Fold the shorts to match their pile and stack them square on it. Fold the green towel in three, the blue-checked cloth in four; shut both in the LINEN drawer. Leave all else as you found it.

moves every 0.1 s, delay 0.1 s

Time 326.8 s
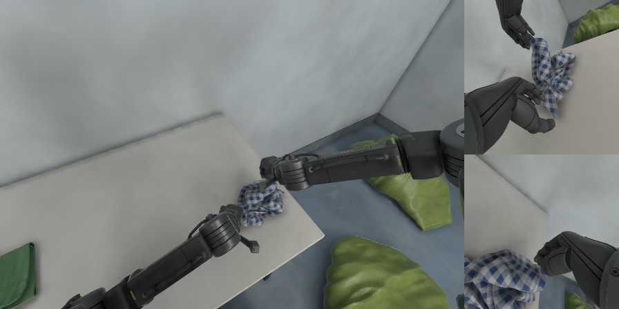C548 R527640351498600508472491596000t513546599i519546605m504547605r489542603l477543592e593555303 L502653316499600500476500403038t513486604i518436605m503435605r489435602l476433592e432623255 E500549

L500502499
L500506499
L500511500
L500514500
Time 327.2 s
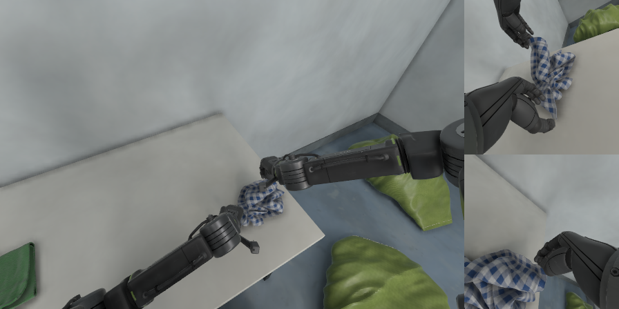C548 R527640351498600508472491596000t513546599i519546605m504547605r489542603l477543592e593555303 L502655316500600500476500403038t513486604i518436605m503435605r489435602l476433592e433623254 E500549

L500517500e498500500
L500517500
L499517500
L499517500
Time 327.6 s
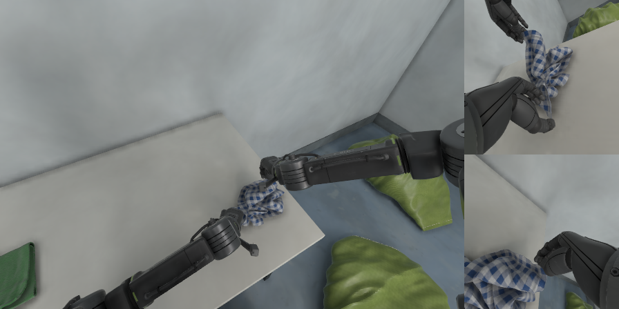C548 R527640351498600508472491596000t513546599i519546605m504547605r489542603l477543592e593555303 L503660316500600500476500403038t513486604i518436605m503435605r489435602l476433592e432623254 E500549

L500516499
L500513499
L500510500
L499507500
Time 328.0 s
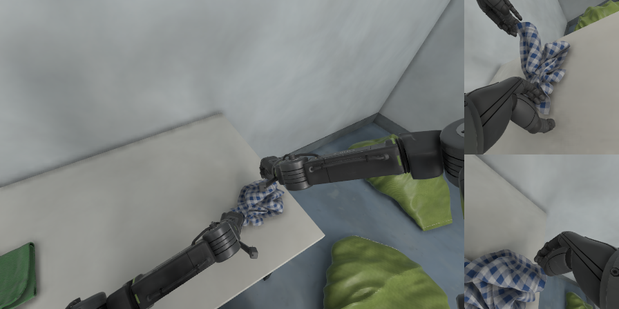C548 R527640351498600508472491596000t513546599i519546605m504547605r489542603l477543592e593555303 L503666316500600500476500403038t513486604i518436605m503435605r489435602l476433592e433624253 E500549

L500504500
hold
hold
L499500499
Li500499500
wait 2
